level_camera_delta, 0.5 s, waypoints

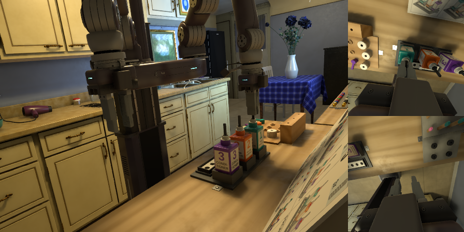R -134 118 485, 0 100 1, -68 1 -74, 30. L 241 184 727, 0 100 -1, -67 -1 -74, 6. Base. Camera 347, -3 23 97, 99 11 0

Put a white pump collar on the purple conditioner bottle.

L499496500500500500514 B500500500
